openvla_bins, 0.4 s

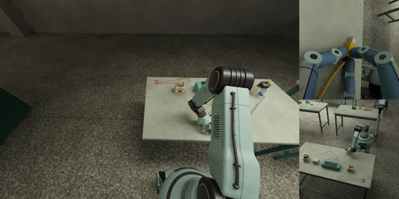R 448 236 729, 52 84 15, -42 40 -82, 9, tips 0 -12 146, 9 5 144, -12 8 146. Base. Camera 735, 0 -62 -78

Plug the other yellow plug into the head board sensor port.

128 116 114 128 128 128 0 128 130 127 126 127 126 131 127 126 128 128 128
